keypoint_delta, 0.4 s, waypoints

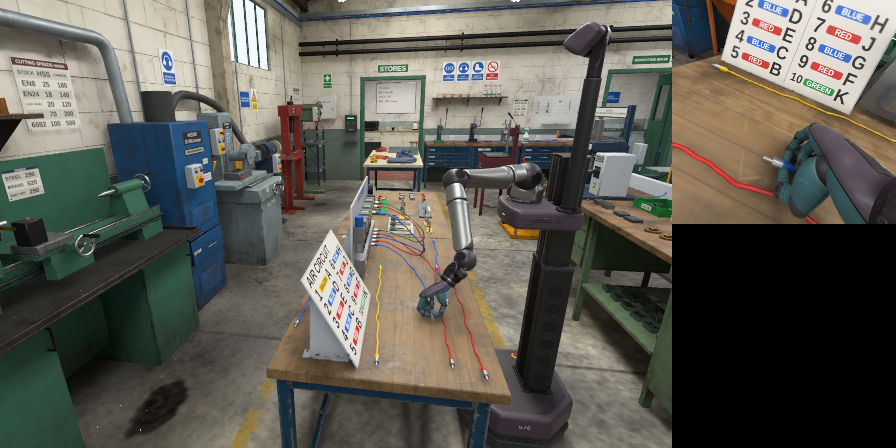R 318 709 1108, -5 94 -33, -99 0 15, 1, tips 17 34 106, 19 56 108, 7 44 63, -10 42 57, -22 42 51. Base. Camera 709, -1 31 95, 100 2 0

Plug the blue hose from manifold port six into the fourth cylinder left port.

R513443548488499502497499503t502510495i502489495m500501499r500501499l500501499 B500500500
